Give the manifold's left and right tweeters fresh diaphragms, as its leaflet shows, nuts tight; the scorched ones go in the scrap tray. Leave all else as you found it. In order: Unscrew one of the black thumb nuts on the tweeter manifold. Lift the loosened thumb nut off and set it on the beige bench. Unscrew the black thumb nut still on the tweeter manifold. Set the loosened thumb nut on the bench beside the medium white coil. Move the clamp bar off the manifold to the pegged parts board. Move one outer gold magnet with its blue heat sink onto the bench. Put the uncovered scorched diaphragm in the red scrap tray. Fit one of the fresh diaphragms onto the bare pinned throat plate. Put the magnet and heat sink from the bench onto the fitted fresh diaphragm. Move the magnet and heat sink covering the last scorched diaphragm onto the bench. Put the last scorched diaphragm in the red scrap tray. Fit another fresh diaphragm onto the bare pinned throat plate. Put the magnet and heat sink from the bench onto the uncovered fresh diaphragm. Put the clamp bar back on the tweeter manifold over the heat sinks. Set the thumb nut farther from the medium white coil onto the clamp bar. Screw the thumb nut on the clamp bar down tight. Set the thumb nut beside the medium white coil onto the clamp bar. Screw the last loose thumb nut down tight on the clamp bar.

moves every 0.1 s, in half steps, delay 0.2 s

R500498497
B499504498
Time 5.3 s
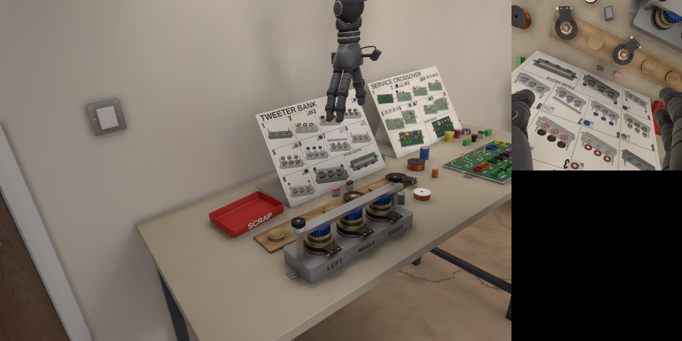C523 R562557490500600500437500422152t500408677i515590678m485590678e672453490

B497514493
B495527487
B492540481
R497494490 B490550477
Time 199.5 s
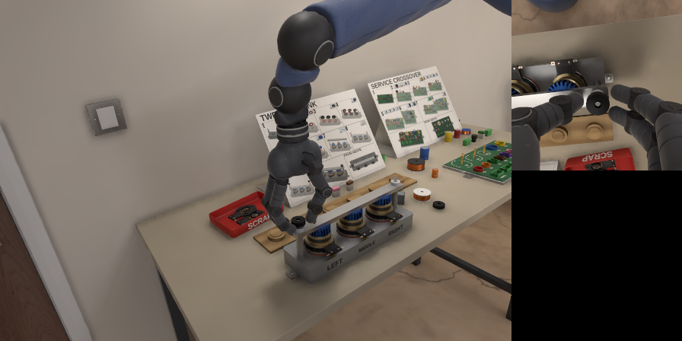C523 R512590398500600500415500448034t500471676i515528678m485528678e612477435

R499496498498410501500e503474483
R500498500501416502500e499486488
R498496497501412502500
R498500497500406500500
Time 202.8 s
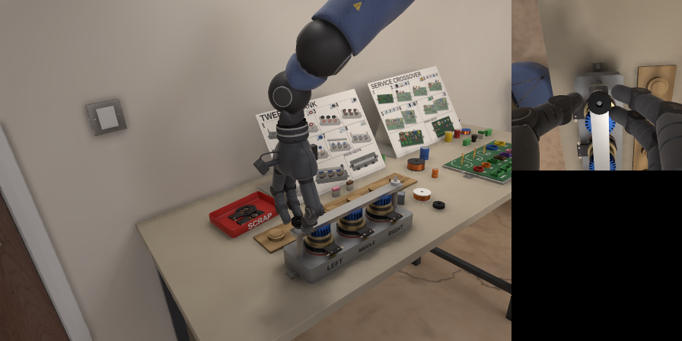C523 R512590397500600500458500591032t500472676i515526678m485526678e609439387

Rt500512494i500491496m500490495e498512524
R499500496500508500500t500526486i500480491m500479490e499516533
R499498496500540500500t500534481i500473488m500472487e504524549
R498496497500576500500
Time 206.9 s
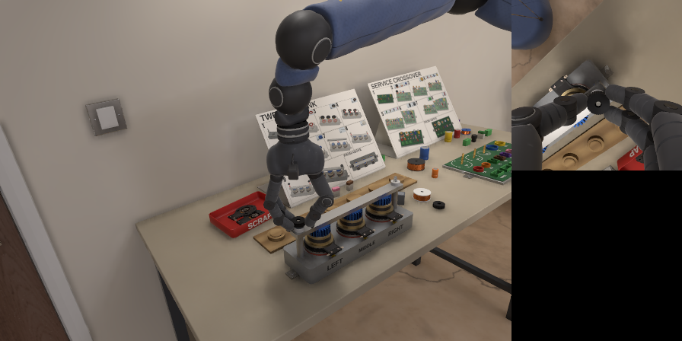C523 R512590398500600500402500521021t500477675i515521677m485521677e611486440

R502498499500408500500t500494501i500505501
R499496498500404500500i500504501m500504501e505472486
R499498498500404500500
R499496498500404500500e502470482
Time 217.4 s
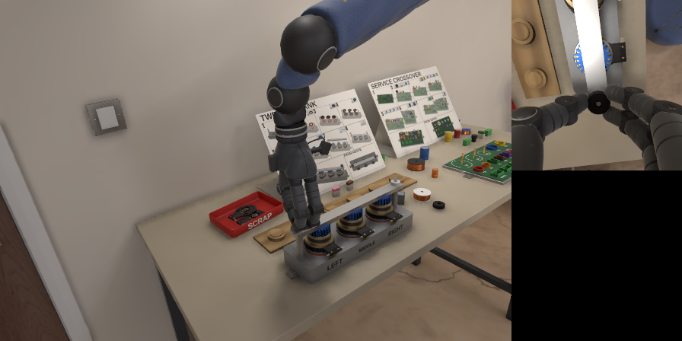C523 R511591399500600499519500402017t500479675i515518676m485519676e613470430

R500496493500600500500
R500496493500600500500e495534521
R500496493502598499500
R500496493502596499500
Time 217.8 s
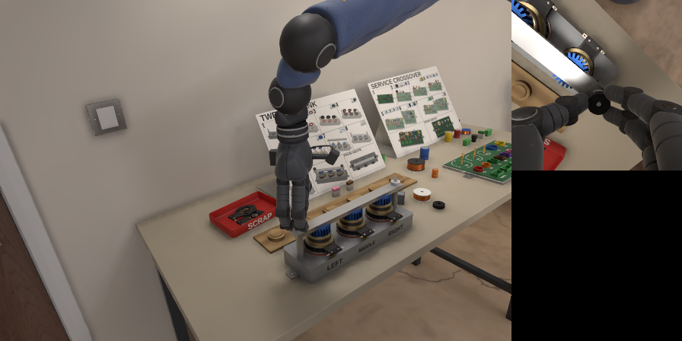C523 R512591398500600500455500411016t500480675i515518676m485519676e612475435

R498496494500596500500e493536517
R498496494500598500500
R498496494502598499500e491530511
R498496494500598497500
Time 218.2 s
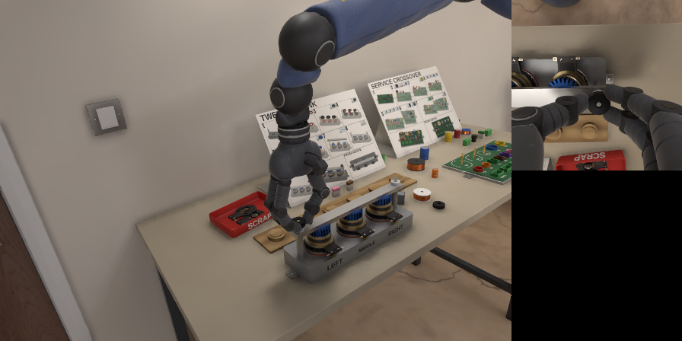C523 R512591398499600500407499464016t500480675i515518676m485519676e612482439

R498496494500598500500e491528509
R499496496500578500500
R498496497500540500500
hold
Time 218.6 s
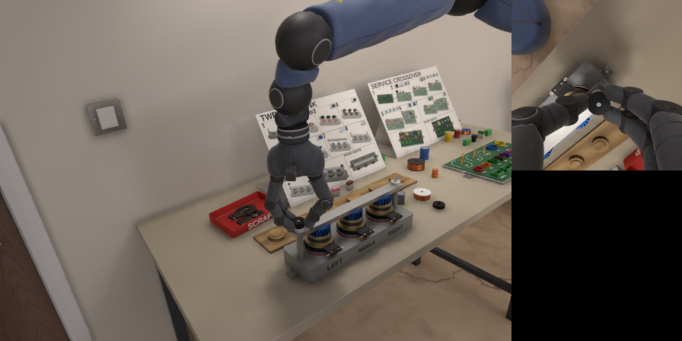C523 R512591397499600500410499543016t500480675i515518676m485519677e610489442

hold
Rt500529486i500480492m500478491e498492494
Rt500511495i500492497m500491497e499484491
Rt500499500i500501500m500501500e500482490
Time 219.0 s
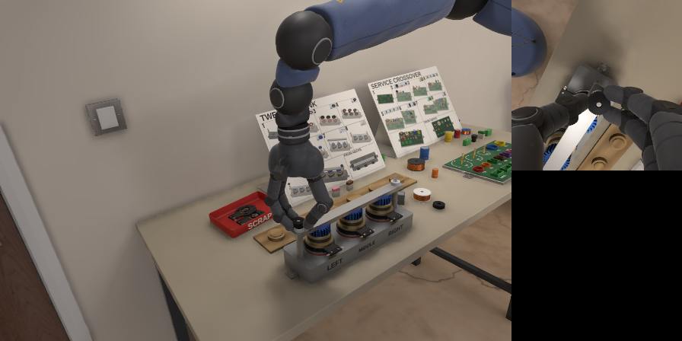C523 R512591397499600500415499552016t500480675i515518676m485519677e610489442

R500496497500494500500t500498500i500502500m500502500e500482490
R500496497500458500500t500498500i500503500m500503500e502480489
R502496499500420500500t500497500i500504500m500504500
R502498499500406500500t500495500i500507500m500506500e502474486
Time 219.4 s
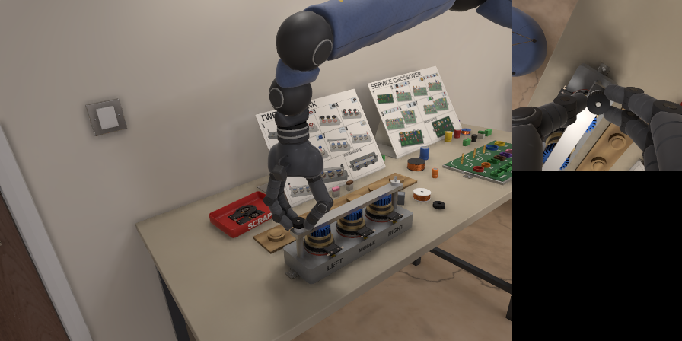C523 R512591397500600500414499551021t500477676i515519677m485521677e611485440

R499498498500402500500t500495500i500506501m500506501
R499498498500402500500i500505501m500504501e502472482
R499496498500402500500t500498501
R499496498500406500500e502472482
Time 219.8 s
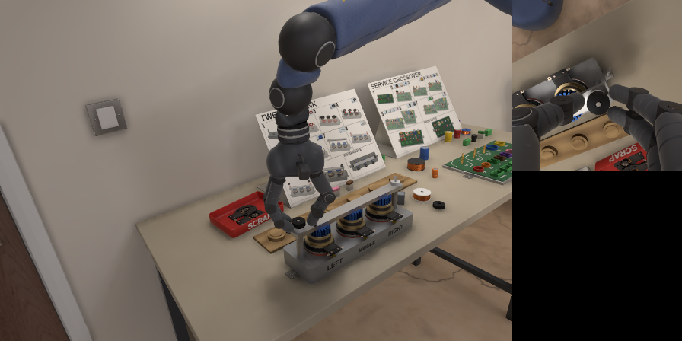C523 R512591398500600500401500487031t500472676i515526677m485526677e612479436

R500498500500412500500
R500498500500416500500
R498498497498412501500
R499498496500406500500
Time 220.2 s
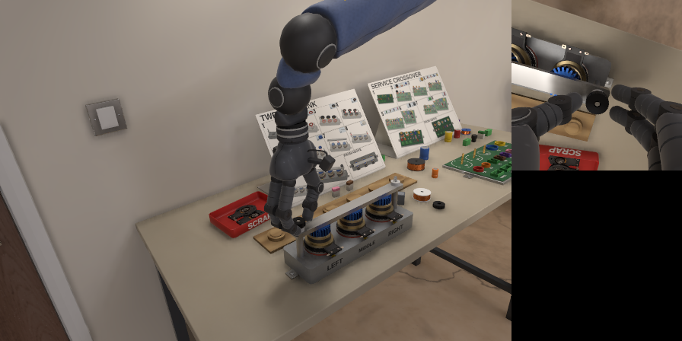C523 R512591398500600500440500420035t500470677i515528678m485528678e612471431

R498496497500402500500
R498496497500400500500
R500498497498398501500e499472471
R499498496500398503500
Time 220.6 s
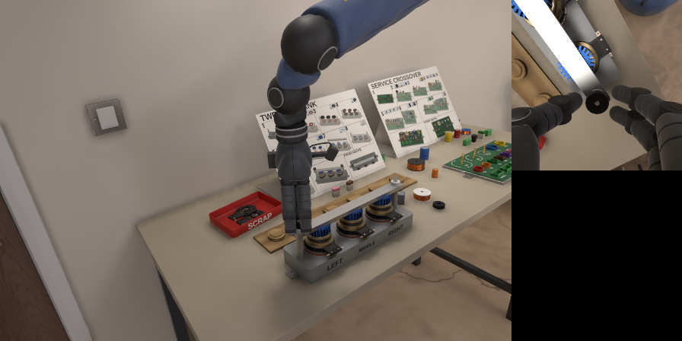C523 R511590398500600500509500400035t500470677i515528678m485528678e612465426

R499498496501398502500
R498496497500398500500e495468462
R498496497500398500500
R499498496498398501500e495470459
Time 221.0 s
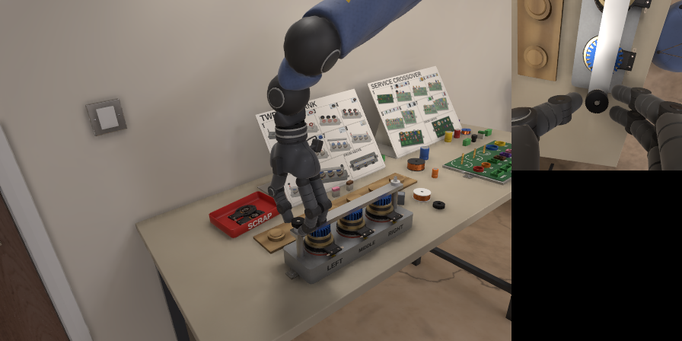C523 R511591398500600500570500428035t500470677i515528678m485528678e612459420

R499498496498398501500
R499496496500396503500
R502498496500394503500
R502498496500394500500e493472449
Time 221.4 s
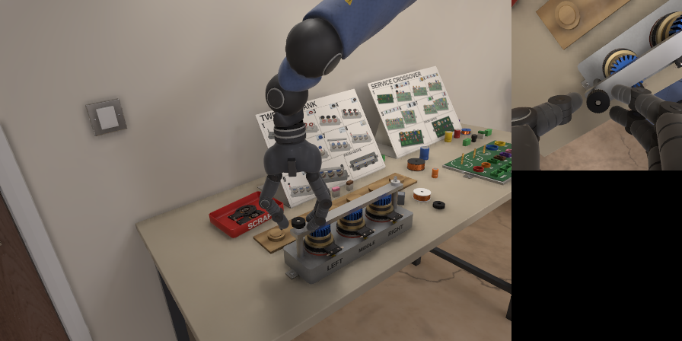C523 R511591397501600500600499509035t500470677i515528678m485528678e611450408

R501498494500406500500
R499496496500448500500
R502498499500484500500
R500498500
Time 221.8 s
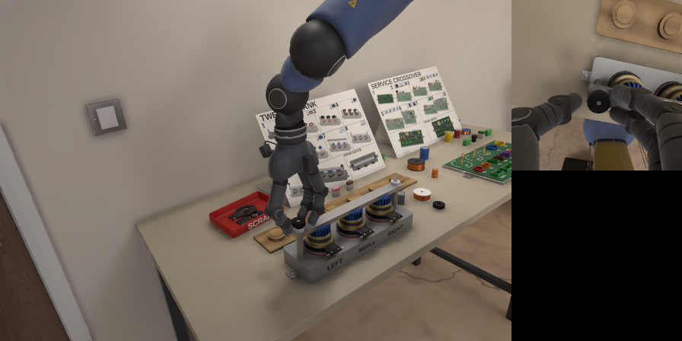C523 R511591397501600500572499569035t500470677i515528678m485528678e610445400

hold
hold
Rt500502499i500499500m500499500
Rt500511499i500491500m500490500e500512517
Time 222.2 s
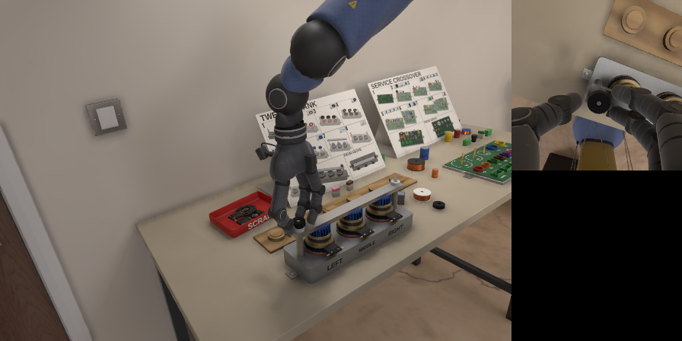C523 R511591397501600500567499574035t500470677i515528678m485528678e610445399

Rt500512500i500489500m500488500
R500498497500502500500t500507500i500493500m500493500e499516526
Rt500506497i500495498m500495498e499516526
R500498497500508500500t500519491i500486494m500487494e498522531
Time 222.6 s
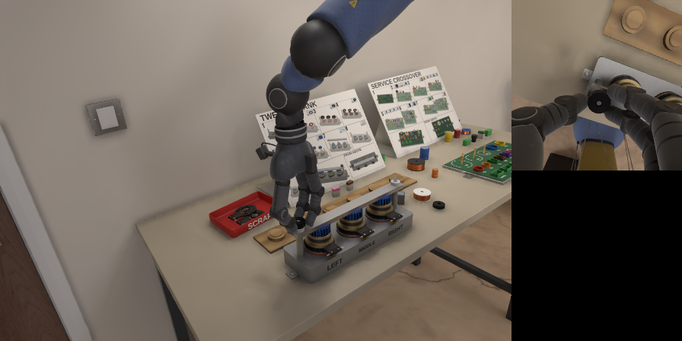C523 R511590397500600500568500574020t500478677i515522679m485521679e611446402

R499498498500542500500t500530484i500477490m500478490e500534547
R499496498500580500500t500531483i500476489m500477489
R500496500502598499500t500532482i500473488m500476489
R500496500502602499500t500532482
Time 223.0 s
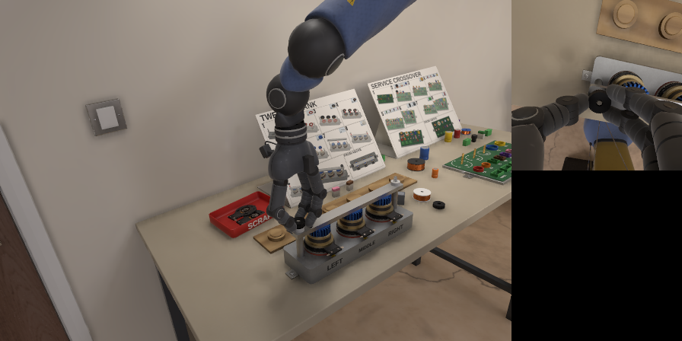C523 R511591397500600500582500557016t500480675i515521677m485518677e612450409

R502496499502600499500
R503496500500602500500i500473488m500478490e498536538
R503496498500602500500
R503496498502600499500
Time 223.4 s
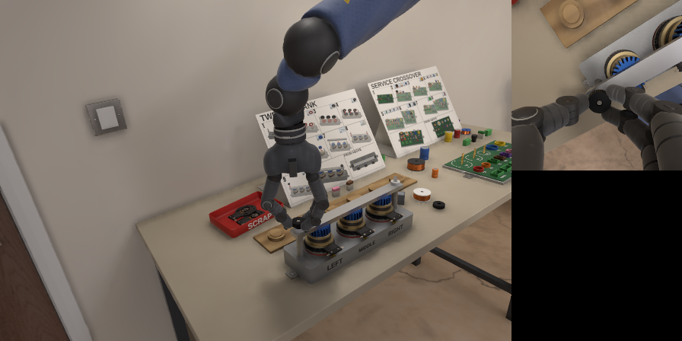C523 R511591398500600500596500474016t500481675i515520677m485517676e612460421

R505496496500600497500
R505496496500602500500e498538531
R505496496500602500500
R506496495502598499500e495528521
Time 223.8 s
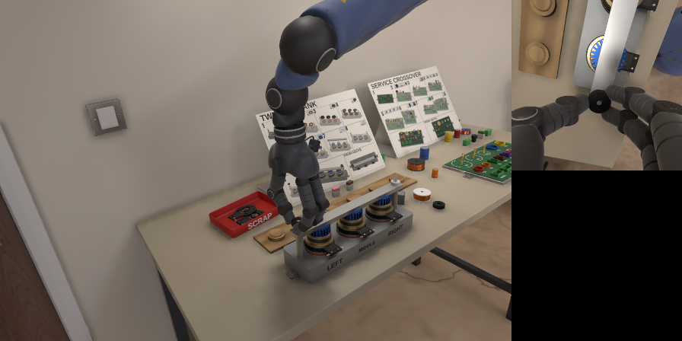C523 R511591398500600500551500414016t500481675i515520677m485517676e612468429

R505496494500590497500e494516509
R504496492499584498500e495520511
R504496492500558500500
R504496492500524500500
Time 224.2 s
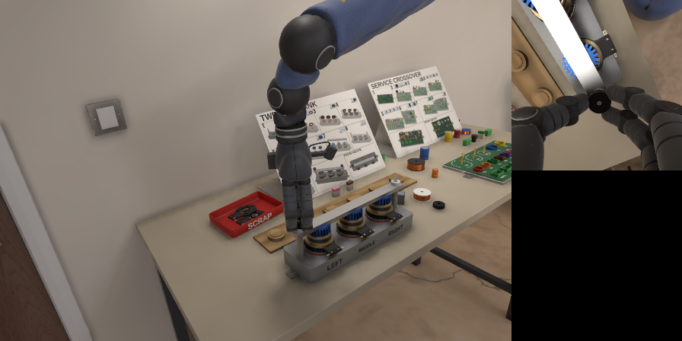C523 R511591399500600500491500400016t500480675i515520677m485517676e612471432

hold
hold
R503496490502538499500
R503496490502578499500
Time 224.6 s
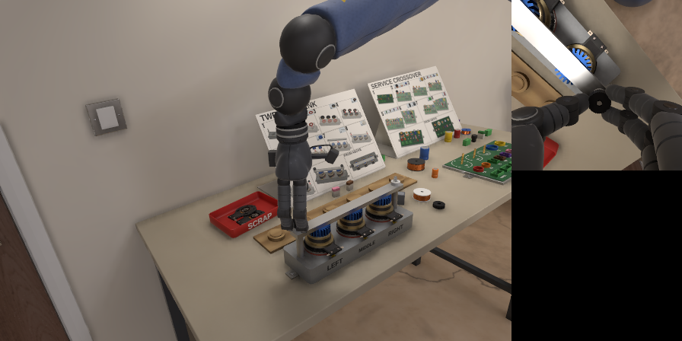C523 R511591399499600500473499404016t500480675i515520677m485517676e613474434

R503496490499590498500e493532517
R503496490500586500500e493528515
R499496491500556500500e494520509
Ri500478489m500473488e494510502
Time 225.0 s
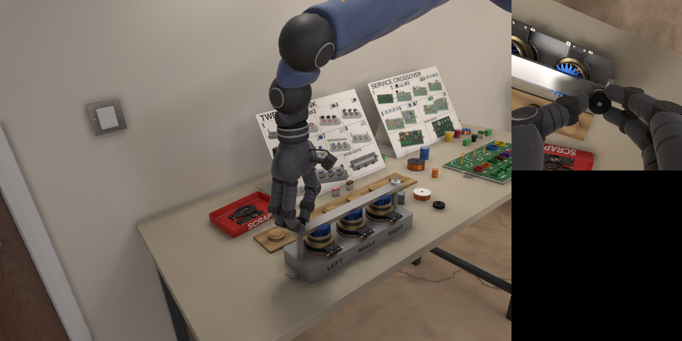C523 R512591398500600500423500437015t500481675i515517677m485521677e612479437

R495496496
hold
R495496496500508500500
R495496496500540500500t500532482i500480490m500472488
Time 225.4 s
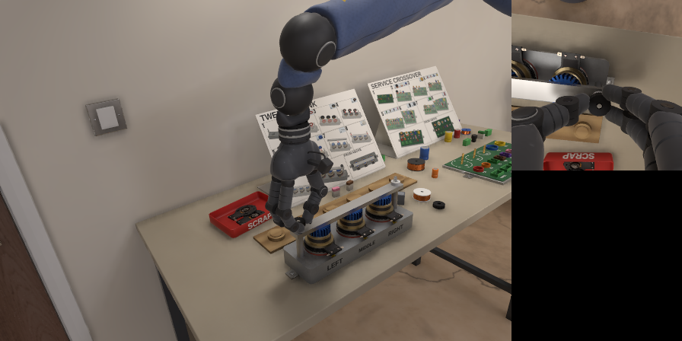C523 R513591398500600500418500443015t500481675i515516676m485521677e612480438

R495496496500568500500
R494496499500552500500i500483491m500470487
R495496504502522499500i500488494m500468486
Ri500490495
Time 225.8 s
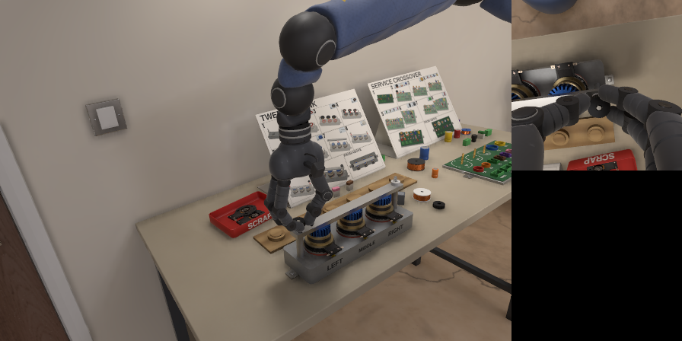C523 R513591397500600500404500473013t500481674i515510674m485523677e611484440

hold
Rt500525488i500493497m500475491
Rt500509497i500498499m500491498e500488493
Rt500499500i500501500m500501500e502482489
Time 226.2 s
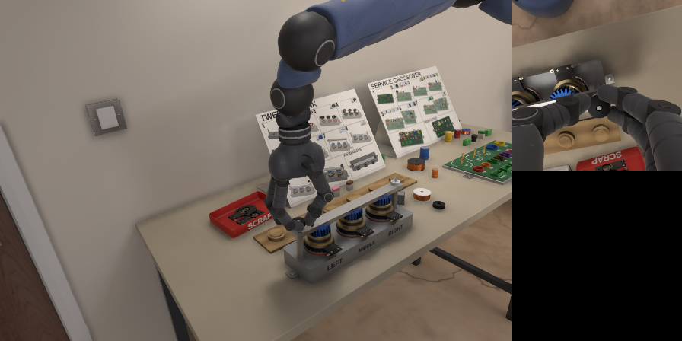C523 R513591397500600500403500475013t500481674i515510674m485523677e611484439

Rt500498500i500502500m500502500
R496494505500500500500t500497500i500503500m500503500
R496472505500492500500t500497500i500504500m500503500
R505452506500484500500t500493500i500513501m500505500
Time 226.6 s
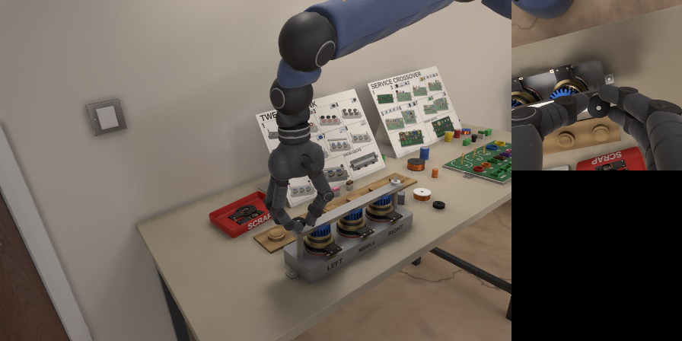C523 R512590397500600500403500475020t500478675i515514675m485526678e611481438

R527442510501468502500t500492501i500515502m500502500e536454499
R551444520501454502500t500494501m500501500e556450509
R577464535500442500500i500506502e577462528
R596490547499434498500e589476542
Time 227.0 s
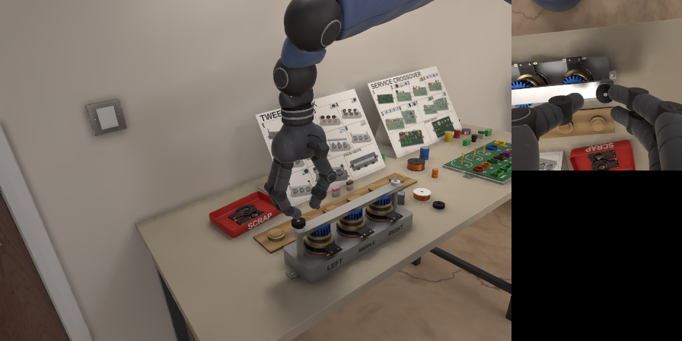C523 R516581400499600500409500458035t500471676i515526676m485530678e616475438

R603504551499430498500e597484546
R605508550500428500500e600488543
R607510549500430500500e600490539
R607508549500430497500e601490533
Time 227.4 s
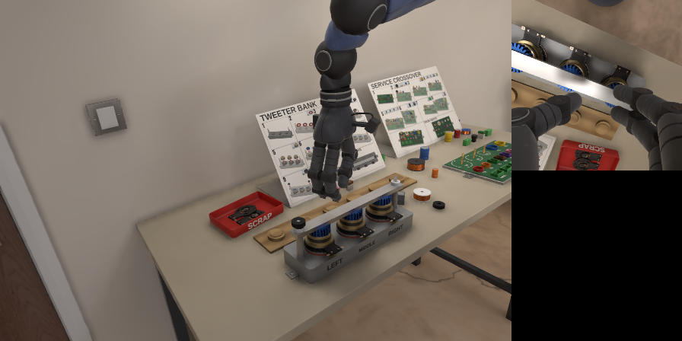C523 R540580412499600500446499416038t500469676i515530678m485530678e642467448

R605508550500430497500e601496531
R605510550499430498500e604500528
R605510550499430498500e605502526
R605510550502430499500e604504521
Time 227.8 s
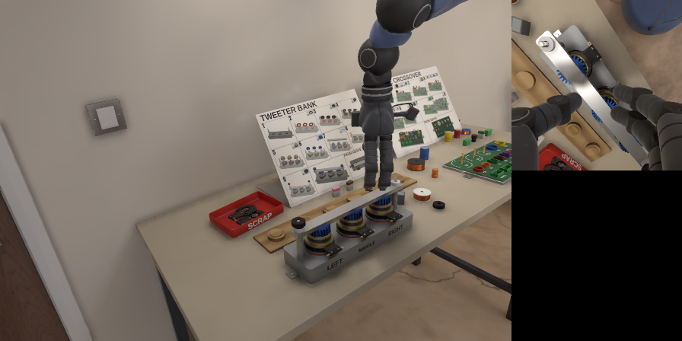C523 R564582424499600499497499400038t500469676i515530678m485530678e666466455

R605510550502430499500e606508517
R605512550502430499500e607512514
R604520548500430497500e604520514
R600530546500430497500e598528513
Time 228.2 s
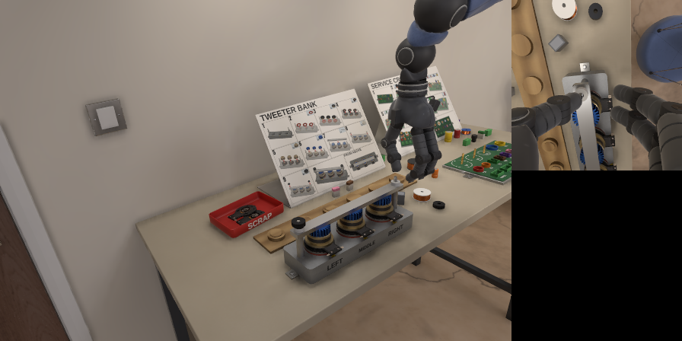C523 R584585434499600499543500410038t500469676i515530678m485530678e684466458

R590552543502430499500e585538515
R579568537502432499500e568544520
R554574523502440499500e539554526
R529570513502450499500e515556528
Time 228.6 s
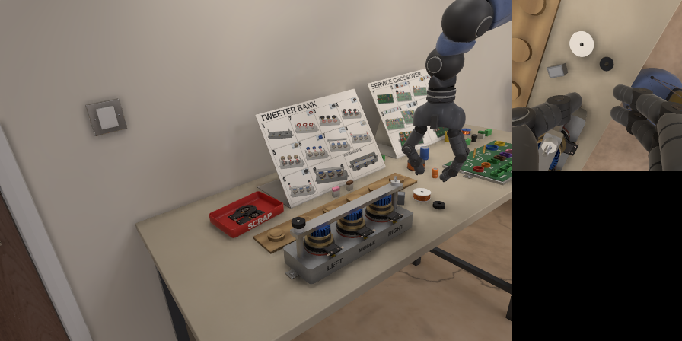C523 R608597445500600499587500450038t500469676i515530678m485530678e710475462

R512556503502466499500
R503536498502482499500
R502514496500492500500
R502502496500498500500
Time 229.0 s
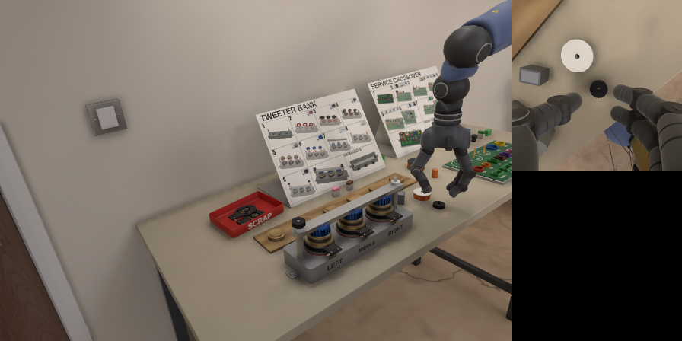C523 R612610448500600500597500475038t500469676i515530678m485530678e710483466

R500498497
hold
hold
hold
hold
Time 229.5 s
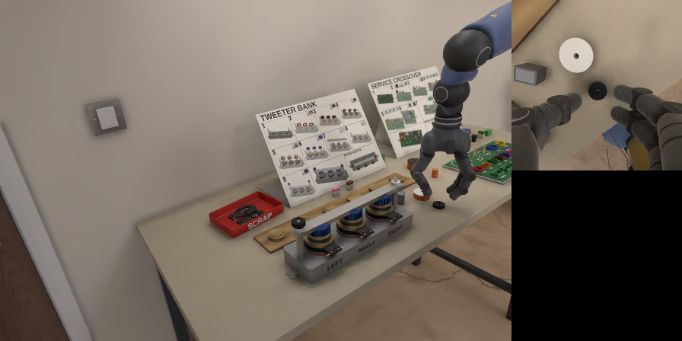C523 R612610448500600499597499476038t500469676i515530678m485530678e710484466

R499496498
hold
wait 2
R499520496501500502500e502532513
R499542496e500558524
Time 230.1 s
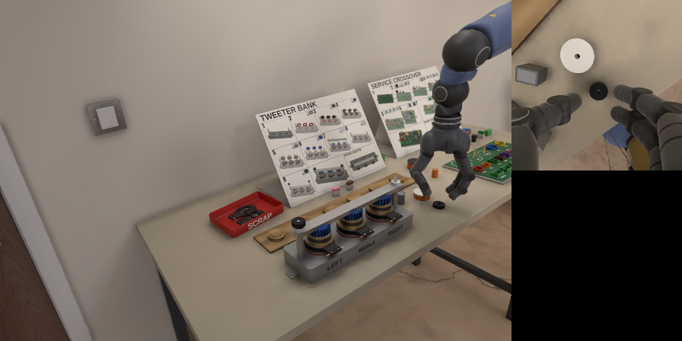C523 R612610448500600499597500476038t500469676i515530678m485530678e710483466

R499544498e499552523
R499530498
R499512496
hold
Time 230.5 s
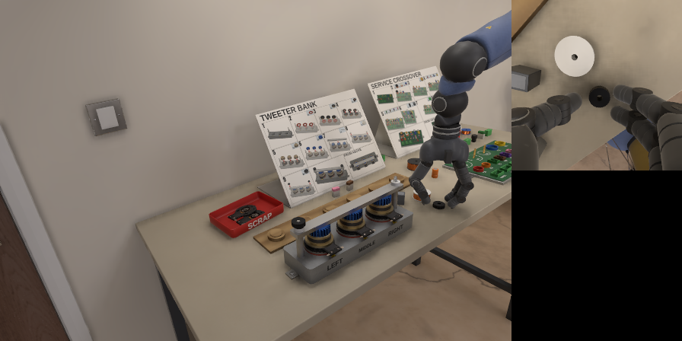C523 R611618448500600500597500476038t500469676i515530678m485530678e709492470

R500500497
hold
Rt500503500i500497500m500496500
Rt500511500i500489500m500489500
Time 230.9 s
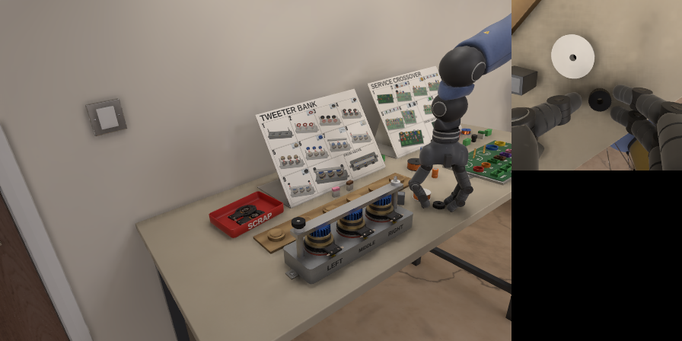C523 R611619448500600500597500476037t500469676i515529678m485529678e709492470

Rm500489500
Rt500511500i500489500m500490500
Rt500502499i500498499m500498499
Rt500506497i500496498m500496498
R500496497500498500500t500510496i500493497m500494497
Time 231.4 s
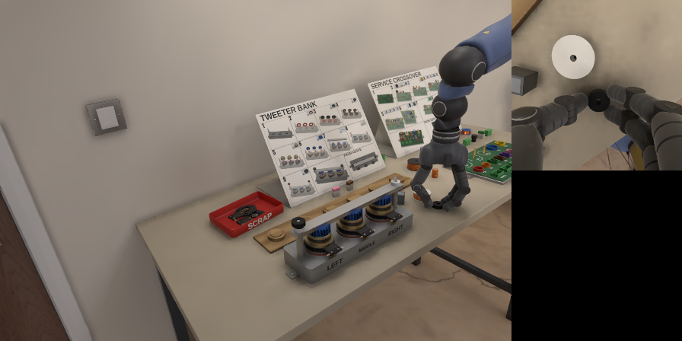C523 R611619448500600500597500476020t500478677i515521678m485520678e709492470

R500472497500490500500t500510496
R496442495500478500500t500510497i500492498m500492498
R484422492500448500500e502458482
R472416488502418499500e486446478
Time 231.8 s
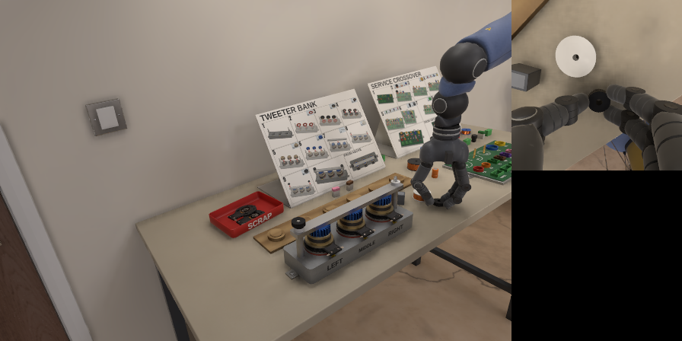C523 R611613448499600500599501484019t500479676i515521678m485520678e711490469

R457418484502404499500e469446478
R443426479500402500500e456448477
R434432476500400500500e446450477
R431436476500400500500e441452476
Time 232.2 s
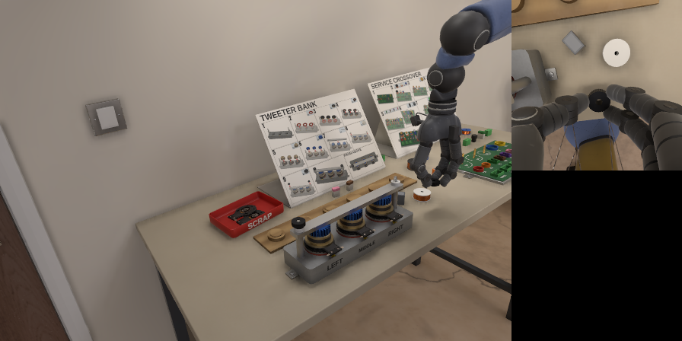C523 R602596445499600500586500550019t500479676i515521678m485520678e704477464

R429440477499400498500e438454476
R430442474498402501500e441456473
R435454475498410501500e445464475
R443474479500422500500e447476481
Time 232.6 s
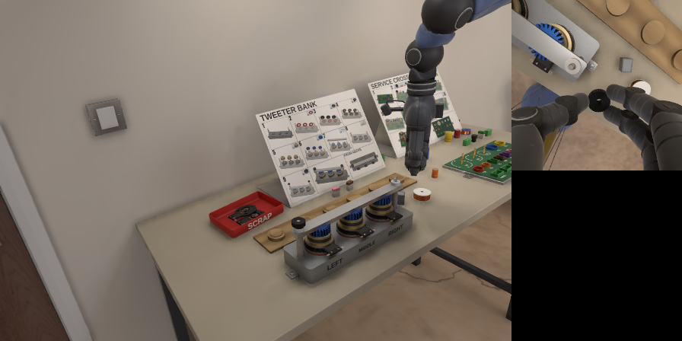C523 R587583440500600500528500596019t500479676i515521678m485520678e690465457

R457498484500440500500e459492490
R479520491498464501500e478508504
R495524496500484503500
hold
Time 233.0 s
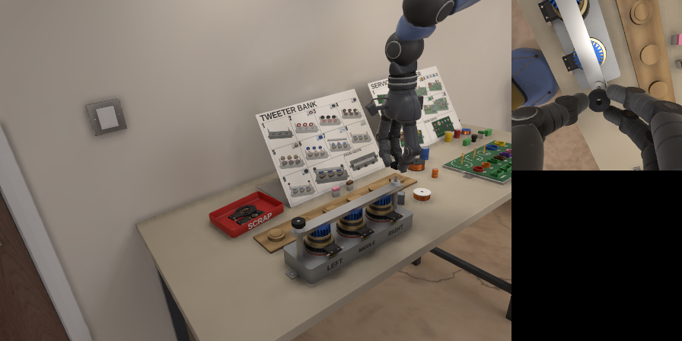C523 R578582437501600500484500599019t500479676i515521678m485520678e682461454

R502500496
hold
hold
R499502498502500499500
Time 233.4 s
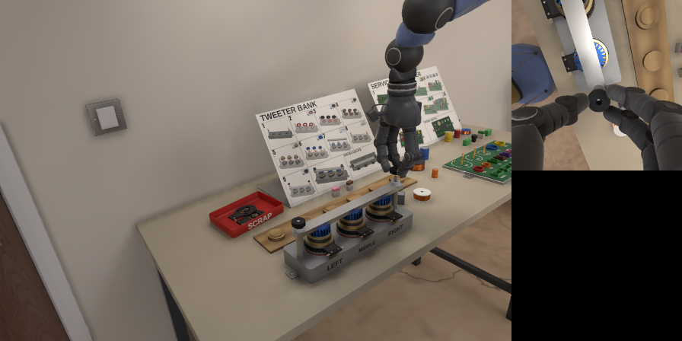C523 R578584437500600500480500598019t500479676i515521678m485520678e681463455

R500504500
R502506499
R500506497
R500506497
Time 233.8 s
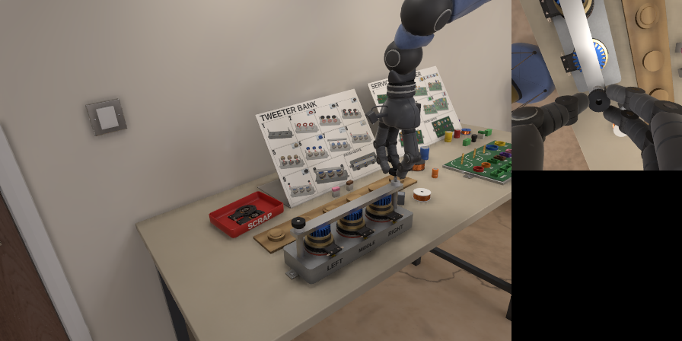C523 R578585437500600500480500598019t500479676i515521678m485520678e680463455

R499504496
hold
R500498497
hold
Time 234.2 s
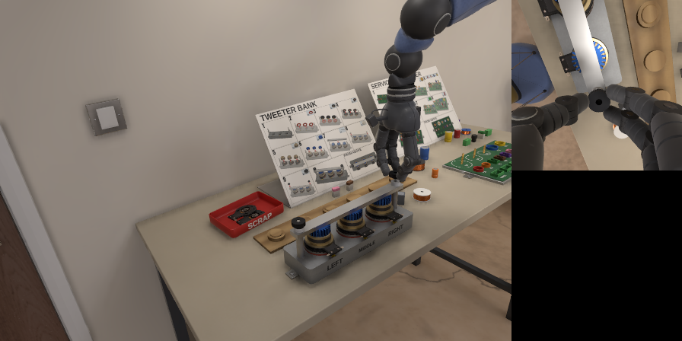C523 R578587437500600500480500598019t500479676i515521678m485520678e680464456

hold
R499502496
R499506496
R498504497
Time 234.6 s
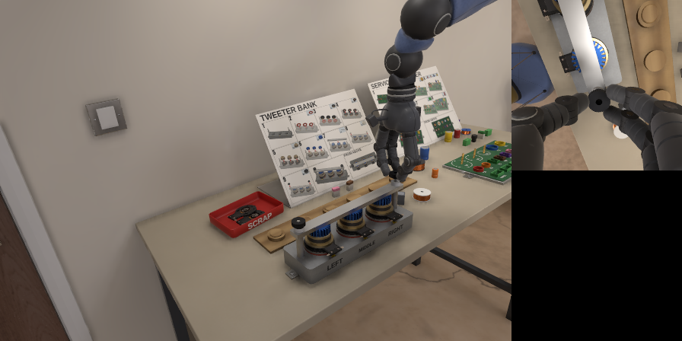C523 R578587437500600500480500598019t500479676i515521678m485520678e680464456

R498502497500506500500
R498500497500538500500
R498498497500574500500e501516512
R498500497500592500500
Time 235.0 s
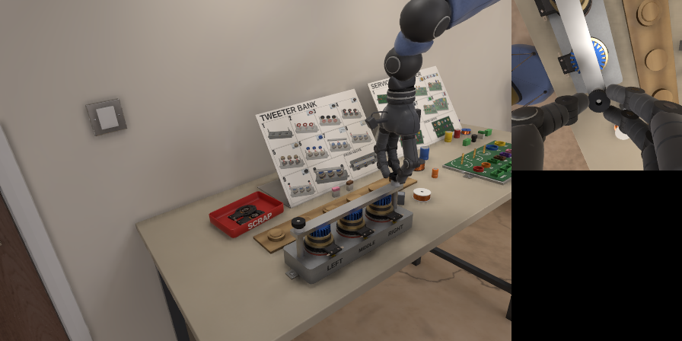C523 R578589437500600500486500599019t500479676i515521678m485520678e679465456

R498500497502596499500
R498498497502594499500e499520513
R498498497500594500500
R498498497500594500500e504520512
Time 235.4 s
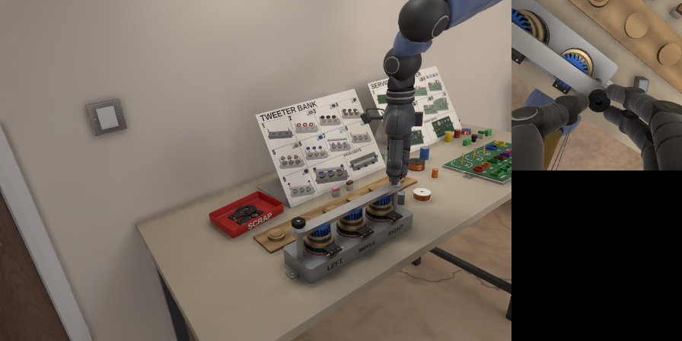C523 R577589437500600500559499581019t500479676i515521678m485520678e679469459

R498498497500594500500
R498498497500594500500
R499500498500594500500e501520512
R499500498500594500500
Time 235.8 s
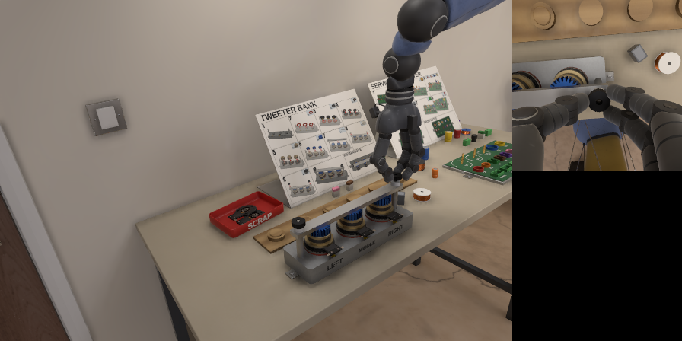C523 R577589437500600500595500530019t500479676i515521678m485520678e679472461

R499498498502594499500
R499498498502594499500e500518510
R499500498500592500500
R500498497500592500500e504518509
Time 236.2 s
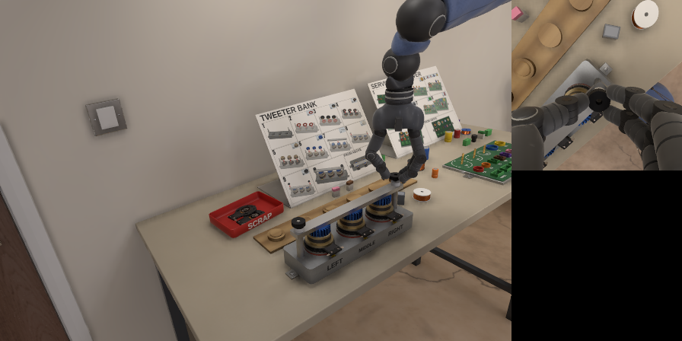C523 R577589438500600500592500460019t500479676i515521678m485519678e679476463

R500498497500594500500
R500500497500594500500e503518510
R500498497500594500500
R500498497500594500500
